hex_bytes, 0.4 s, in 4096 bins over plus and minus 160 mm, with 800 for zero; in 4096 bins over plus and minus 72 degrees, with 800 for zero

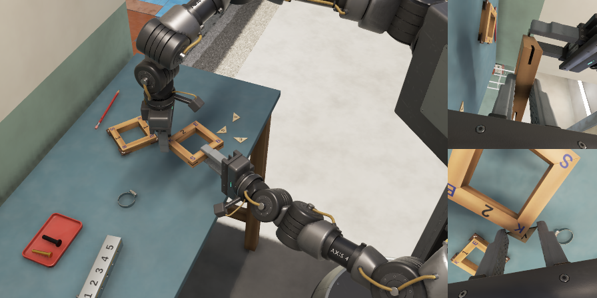R -133 879 861, 1 100 -1, -2 -1 -100, 38. L -33 889 827, -69 0 72, 0 -100 0, 19. Camera 1014, 1 73 69, 100 -1 0

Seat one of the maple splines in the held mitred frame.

7EF7F67FA80D7F2800838800800800800800800FFC
